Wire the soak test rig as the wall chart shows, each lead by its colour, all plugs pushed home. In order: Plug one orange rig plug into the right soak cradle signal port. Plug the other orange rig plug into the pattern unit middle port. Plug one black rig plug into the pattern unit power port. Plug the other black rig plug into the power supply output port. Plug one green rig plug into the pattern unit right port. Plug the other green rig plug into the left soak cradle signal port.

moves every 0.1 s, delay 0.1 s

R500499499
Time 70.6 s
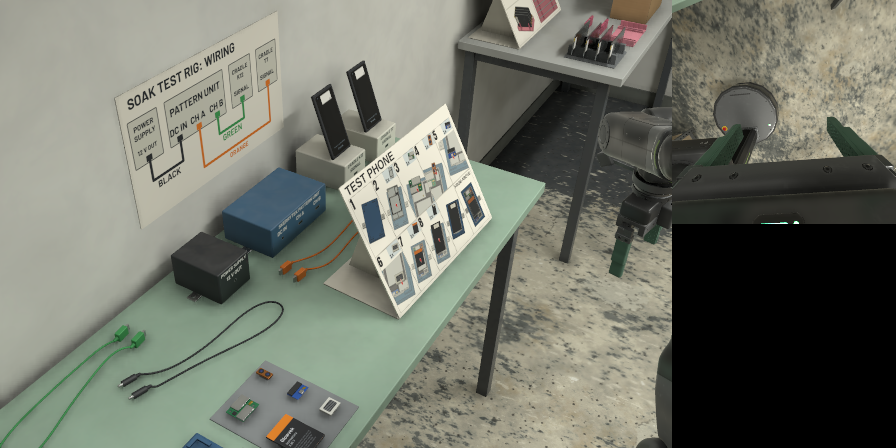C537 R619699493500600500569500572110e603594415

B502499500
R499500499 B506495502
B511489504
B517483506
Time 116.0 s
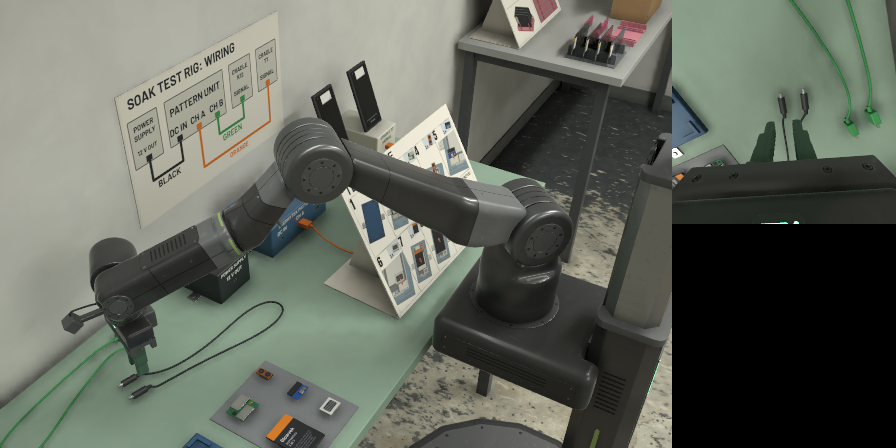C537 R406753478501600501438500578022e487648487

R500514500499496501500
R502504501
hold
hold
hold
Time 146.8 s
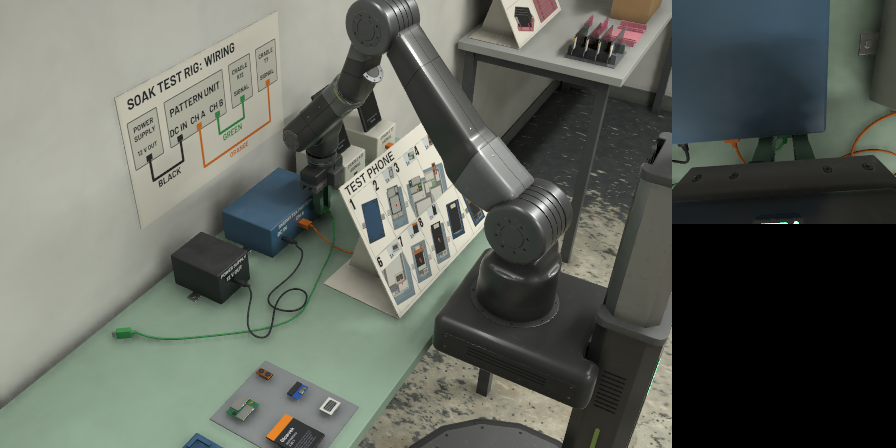C537 R485760611500600500553500585019e515626566

R499499500500500501511
R500499500
hold
hold
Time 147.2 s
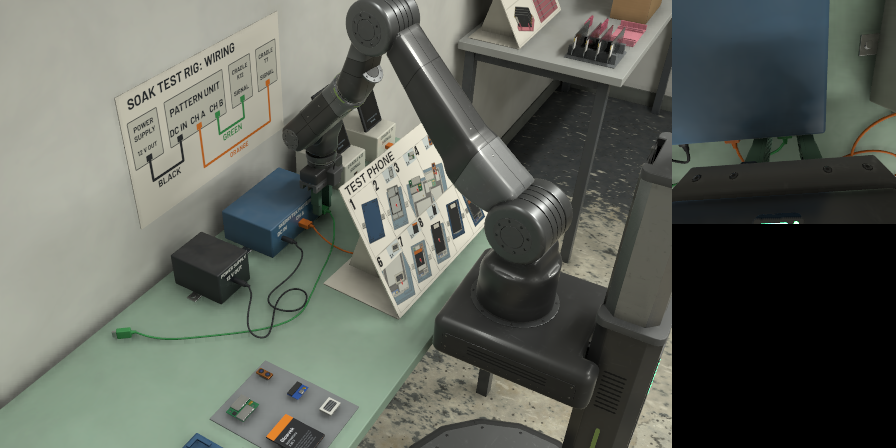C537 R485760612500600500553501585030e515627567

R501497498
R502487498
R500474495
R491464485
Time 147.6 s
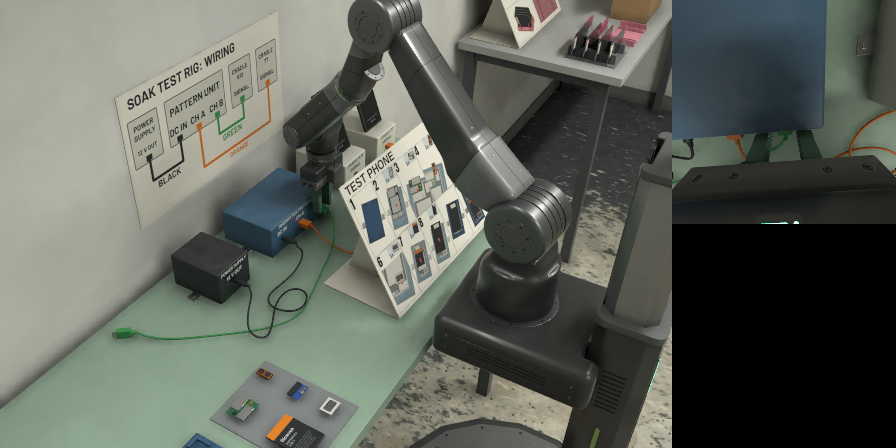C537 R485757611499600500553501585030e517625566

R479459473501499500492
R469460464
R463464460
R459471457
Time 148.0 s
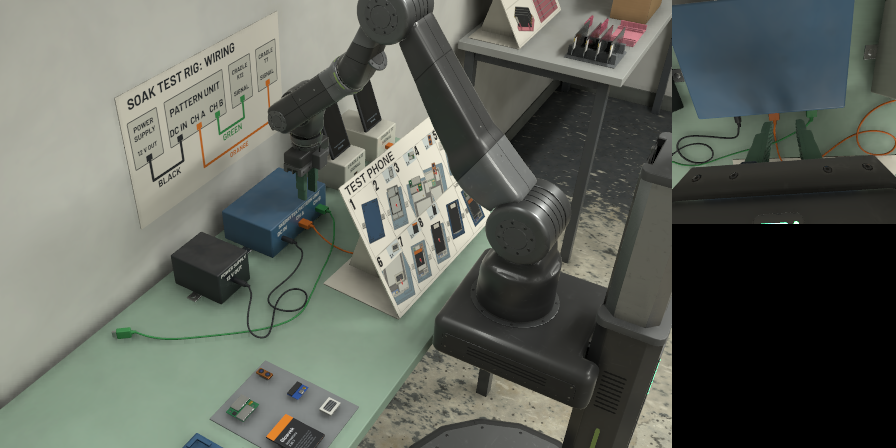C537 R476740599499600501553500585030e520616554

R457476455
R457482454500498499500
R456486454502496498500
R456492454504494498500
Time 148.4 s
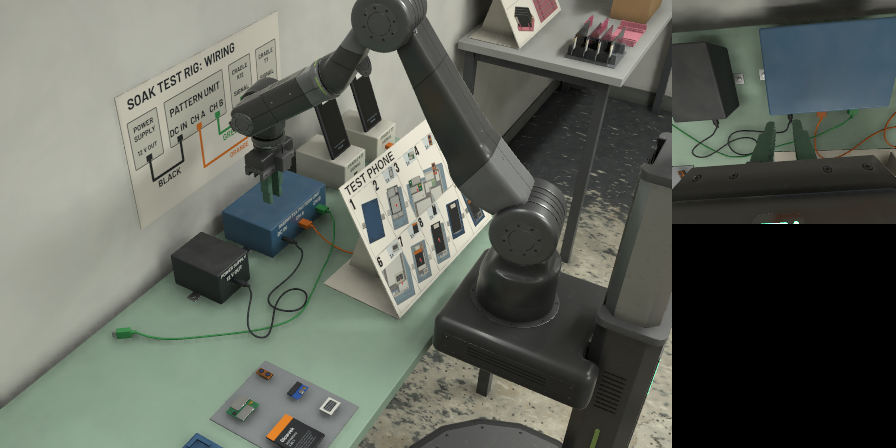C537 R457731580501600502551498586022e517613541

R456495453504493498500
R456498453504493498500
R455501454504493498500
R455504454505492498500
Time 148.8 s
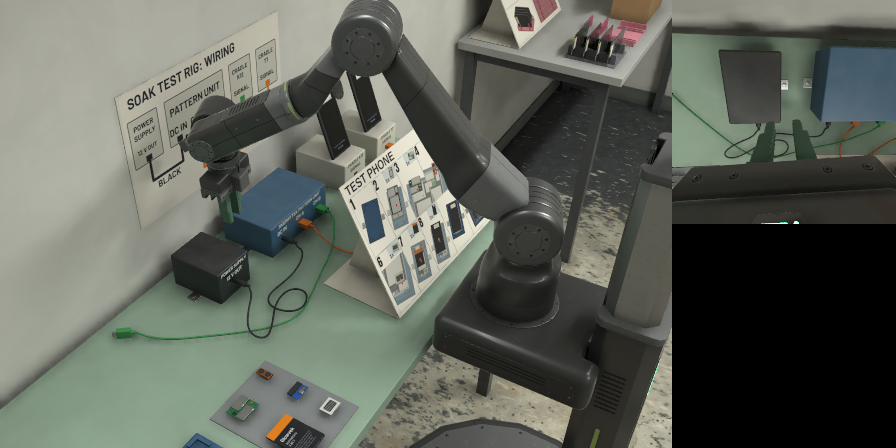C537 R438730560504600509542491590022e508617529

R456505454505492498500
R456508454505492499500
R456511456506490499500
R457515457508488498500
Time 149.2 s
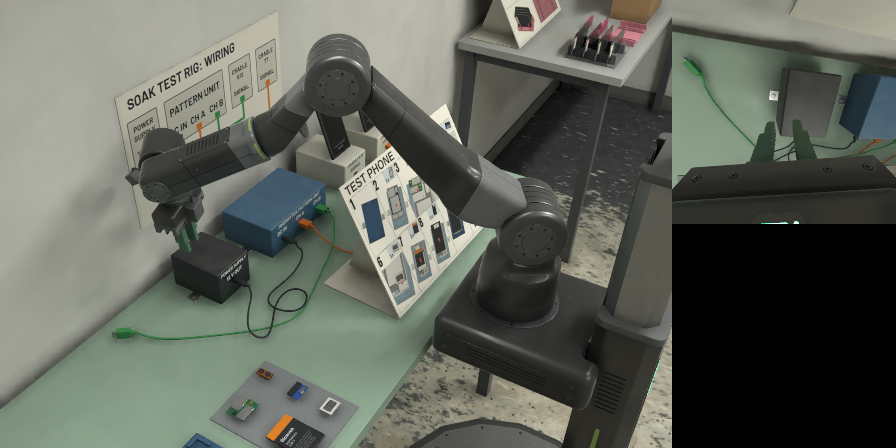C537 R419733540505598517531482593022e497628516

R457519458510486498500
R458524460512483498500
R460528462513482499500
R463531466513482500500
